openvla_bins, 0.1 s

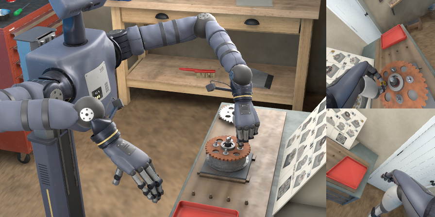R -63 190 1165, 4 88 48, 91 17 -38, 96, tips 15 -12 123, 21 106 124, 4 106 125, -13 107 122, -28 104 102. L 252 114 1566, 5 87 49, -5 -48 87, 1, tips 15 -35 124, 16 -58 125, 6 -44 66, -10 -41 58, -21 -40 53. Base. Camera 1826, -4 -88 -48

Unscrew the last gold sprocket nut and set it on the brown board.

128 128 128 128 128 128 255 128 128 128 128 128 128 128 128 128 128 128 128 128 128 128 128 128 128 127 108 117 0 128 128 128 128 128 128 128 128 128 128 128 128 128 128 128 128 128 128
